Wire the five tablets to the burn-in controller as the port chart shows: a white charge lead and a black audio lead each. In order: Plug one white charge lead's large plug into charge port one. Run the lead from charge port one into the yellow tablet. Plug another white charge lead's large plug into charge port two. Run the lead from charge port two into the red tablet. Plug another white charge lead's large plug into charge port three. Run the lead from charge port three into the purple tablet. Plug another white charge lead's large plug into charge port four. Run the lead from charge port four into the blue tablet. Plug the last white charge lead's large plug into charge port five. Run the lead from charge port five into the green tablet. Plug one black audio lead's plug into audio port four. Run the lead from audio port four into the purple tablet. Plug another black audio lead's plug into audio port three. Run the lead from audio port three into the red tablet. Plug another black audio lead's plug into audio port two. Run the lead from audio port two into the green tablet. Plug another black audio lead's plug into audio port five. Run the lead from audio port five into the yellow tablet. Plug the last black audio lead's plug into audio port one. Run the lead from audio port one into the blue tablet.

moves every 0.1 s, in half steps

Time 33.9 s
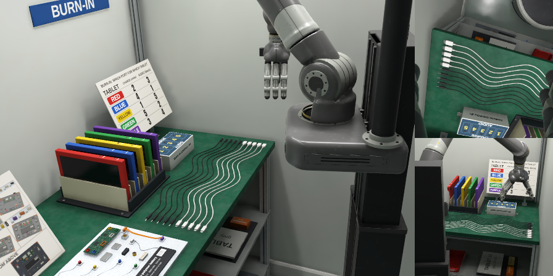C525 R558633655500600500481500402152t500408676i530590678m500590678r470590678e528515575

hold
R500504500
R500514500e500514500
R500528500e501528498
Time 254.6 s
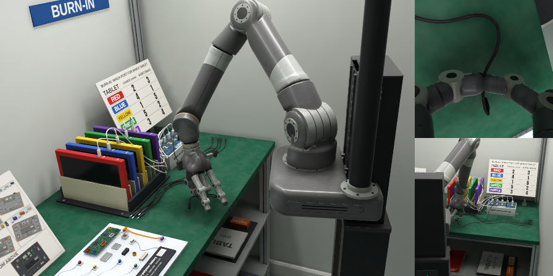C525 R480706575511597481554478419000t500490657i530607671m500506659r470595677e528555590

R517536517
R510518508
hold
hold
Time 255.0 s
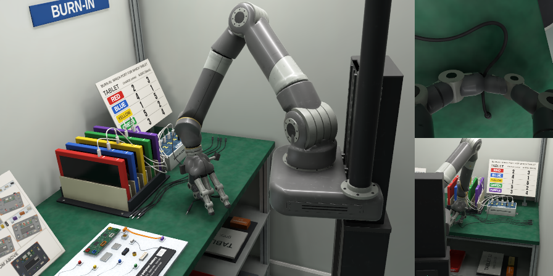C525 R482710577512597481554478419000t500490657i530607671m500506659r470595677e526559592

hold
R500502500m500476483r500501499
R500504500t500508494i500505496m500486489r500509495
Rt500495499i500513490m500503498r500517491
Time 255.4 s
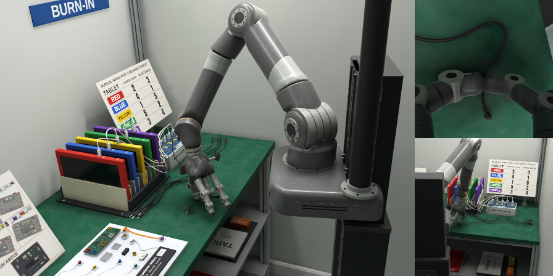C525 R482710577512597481554478419000t500489657i530608670m500506659r470599674e526559592

R498502499t500487501i500512491m500514500r500523486
Rt500486501i500513490m500516501r500520487
R500500500t500487502i500509493m500516502r500515488
Rt500494501m500507501
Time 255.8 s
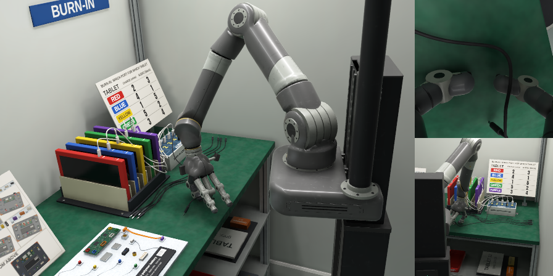C525 R482710577512597481554478419023t500476658i530624658m500523660r470622659e526559592

Rt500499500m500501500
Rm500498500r500505496
Rr500505496
hold
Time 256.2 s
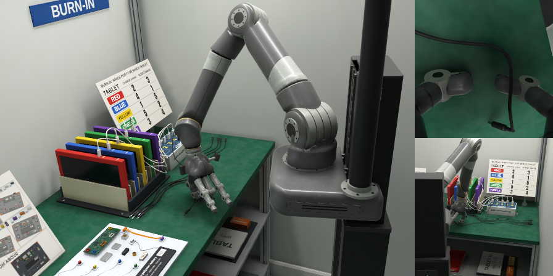C525 R482710577512597481554478419023t500476657i530624658m500522660r470623659e526559592

hold
hold
R492486493503502503500t500504500m500495500
R480472485506504506500
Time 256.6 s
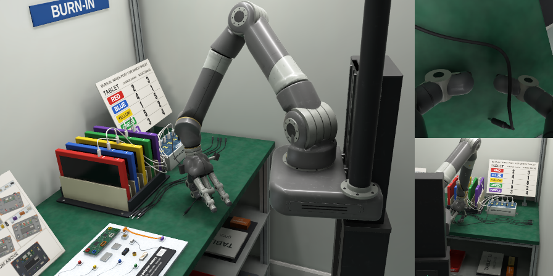C525 R480708576510598483554480418019t500477658i530623658m500520660r470625657e526558591

R461464472511504510500t500504500m500495500
R447462463513502511500t500504500m500496500
R445460464512500508500
R453464471510498508500t500500501m500499500
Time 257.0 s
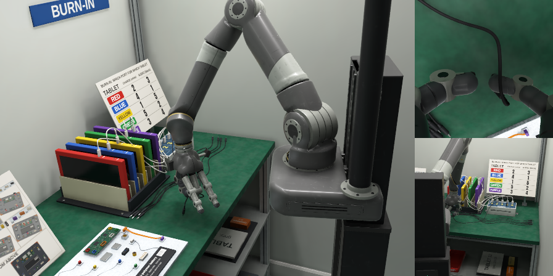C525 R471701570504599491553490416011t500481658i530623658m500516660r470625657e523550580

R469480479509498505500t500502499i500500499m500495498r500499501
R481496487505496504500t500502500i500501499m500499500r500500499
R489500494t500502498i500501499m500495498r500499501
R496500499502500501500t500501500i500503497m500502501r500500499
